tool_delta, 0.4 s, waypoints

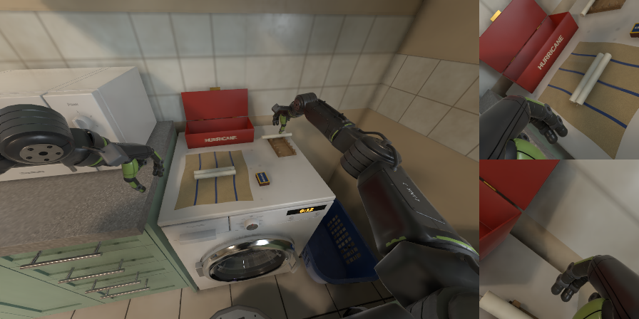R 192 380 711, -5 98 20, -20 -21 96, 47, tips 15 16 124, 24 78 125, 6 78 126, -10 40 66, -21 39 60. L -237 311 291, 0 100 1, -30 1 -95, 42, tips 15 -19 124, 24 -75 125, 6 -75 125, -10 -40 66, -22 -39 60. Base. Camera 1306, 0 64 77, 100 0 0

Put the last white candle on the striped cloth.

R500495527500500500489t500506500i500494500m500494499r500500500l500500500 L500500500500500500501t500500500i500500500m500500500r500500500l500500500 B500500500
